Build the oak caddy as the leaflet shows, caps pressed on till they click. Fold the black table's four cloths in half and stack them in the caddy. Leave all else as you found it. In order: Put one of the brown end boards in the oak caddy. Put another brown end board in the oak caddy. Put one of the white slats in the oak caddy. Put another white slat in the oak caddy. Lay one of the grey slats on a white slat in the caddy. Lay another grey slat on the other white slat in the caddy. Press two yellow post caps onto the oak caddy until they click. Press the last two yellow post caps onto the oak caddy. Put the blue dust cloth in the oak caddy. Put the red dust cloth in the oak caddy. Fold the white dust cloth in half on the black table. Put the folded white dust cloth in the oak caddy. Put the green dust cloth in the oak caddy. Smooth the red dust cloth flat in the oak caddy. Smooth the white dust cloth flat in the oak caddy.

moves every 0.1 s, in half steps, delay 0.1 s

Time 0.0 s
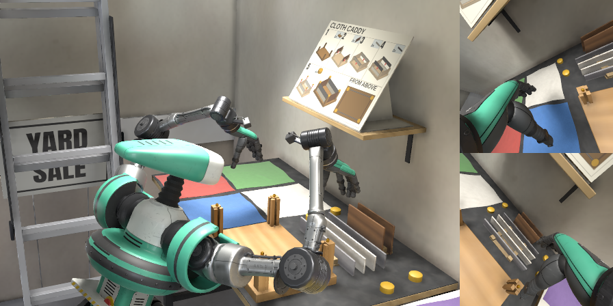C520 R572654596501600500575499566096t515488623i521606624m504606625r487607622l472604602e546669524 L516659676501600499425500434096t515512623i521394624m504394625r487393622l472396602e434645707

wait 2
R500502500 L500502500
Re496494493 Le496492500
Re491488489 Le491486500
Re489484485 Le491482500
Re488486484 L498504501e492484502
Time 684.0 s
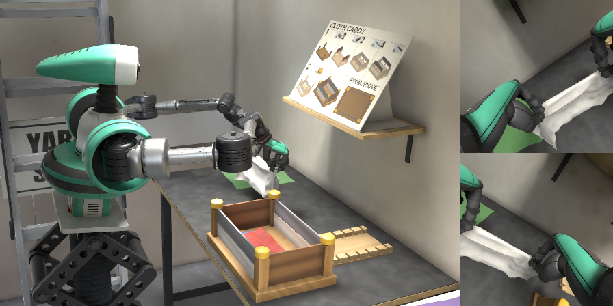C520 R539671690496599512594499535000t512545620i522541622m505557622r490543556l478542551e504621590 L526670728505599489407500464000t517467623i523457623m507455625r490457556l478458551e421635754

hold
hold
hold
hold
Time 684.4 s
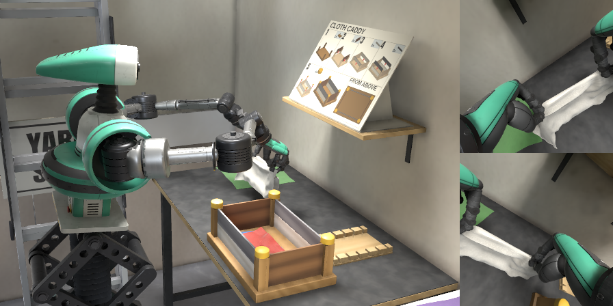C520 R539671690496599512594499535000t512545620i522541622m505557622r490543556l478542551e504621590 L526670728505599489407500464000t517467623i523457623m507455625r490457556l478458551e421635754

hold
hold
hold
hold
R497492499 L497492499
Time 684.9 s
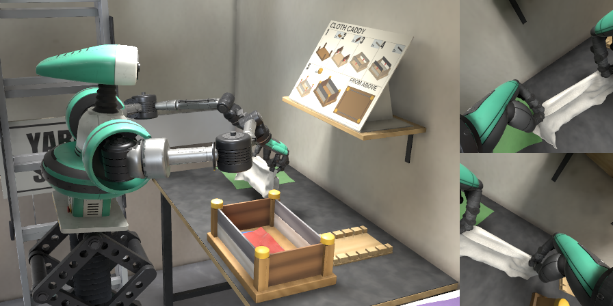C520 R539671690496599512594499535000t512545620i522541622m505557622r490543556l478542551e504621590 L526670728505599489407500464000t517467623i523457623m507455625r490457556l478458551e421635754

R495484498500498500500 L494482497
R493472495498498501500 L490472494
R488464491 L486464492499498503500
R485460490499498503500 L484460488e499478503
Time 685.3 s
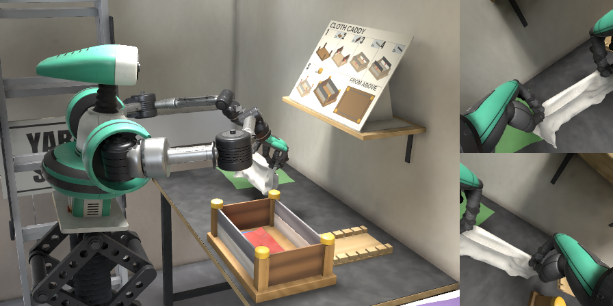C520 R538666690496599511593500536000t512545620i522541622m505557622r490543556l478542551e504619590 L524665727505599489407500464000t517467623i523457623m507455625r490457556l478458551e420634754

R484458488 L482458485499500503500
R484460484499498503500 L482458485499500503500
R483462482497498504500 L483462482
R485464481 L482466480499500503500
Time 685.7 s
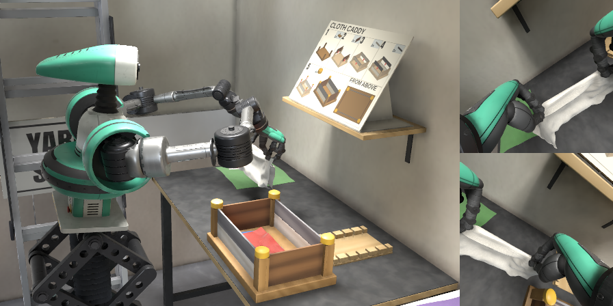C520 R535658686494599511593502537000t512545620i522541622m505557622r490543556l478542551e504616587 L520657724503599488407498463000t517467623i523457623m507455625r490457556l478458551e420630755

R483468482499498503500 L481468478497498504500
R484470479 L482468476
R482472476499498503500 L481470474499500503500
R481474470 L478472469499500503500
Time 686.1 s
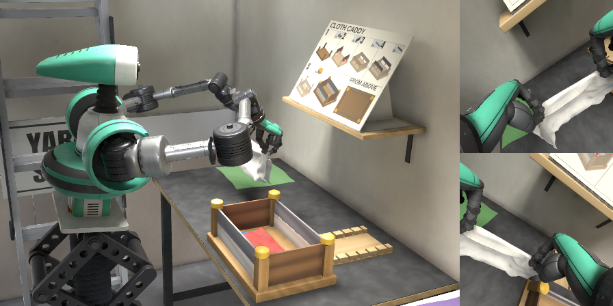C520 R531651682492599510592503538000t512545620i522541622m505557622r490543556l478542551e504613583 L516650719501599487407496463000t517467623i523457623m507455625r490457556l478458551e420627755

R479474466497498504500 L479474466
R481472462 L481474462499498503500
R482476460499500503500 L482476460
R482480460499498503500 L483478457499500503500
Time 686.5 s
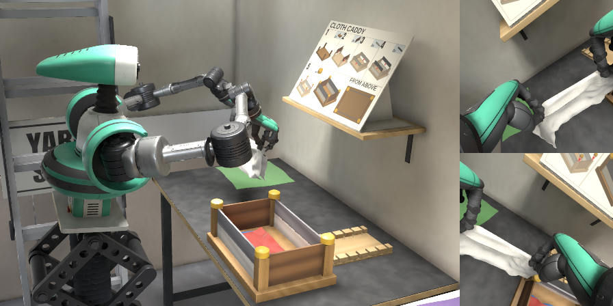C520 R527645674491599509592505539000t512545620i522541622m505557622r490543556l478542551e503611576 L512644712500599487408495462000t517467623i523457623m507455625r490457556l478458551e422625754

R484482459499498503500 L483482457
R488486458 L486488458e512488493
R489492460 L490492457498500501500e514488492
R491496459 L493494458
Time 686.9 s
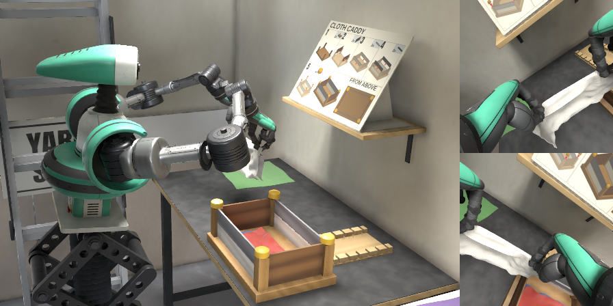C520 R524642665489599509591506540000t512545620i522541622m505557622r490543556l478542551e501610568 L508641702499599486408494462000t517467623i523457623m507455625r490457556l478458551e425623752

R494498457 L495498459
R497498458 L497498458
R498498455 L498498455
R500498454 L499498453
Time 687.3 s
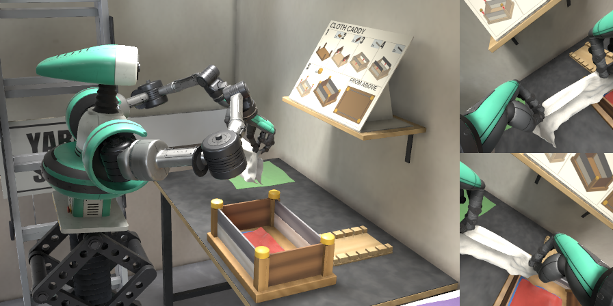C520 R523642656489599509591506540000t512545620i522541622m505557622r490543556l478542551e498611559 L507641693498599486408493462000t517467623i523457623m507455625r490457556l478458551e430621750

R501498453 L499498453502500499500
R500500452 L501498453
R500500452 L503498452
R503498452e476502456 L505498451
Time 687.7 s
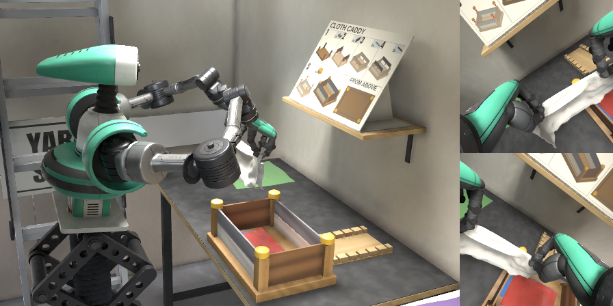C520 R523642645489599509591506540000t512545620i522541622m505557622r490543556l478542551e494613550 L508640683499599487408494462000t517467623i523457623m507455625r490457556l478458551e436620745

R505498451 L505498451499500498500
R506498453500500500500 L505500451
R506500453 L506500453
R509498454501500497500 L509498454502500499500e525484470
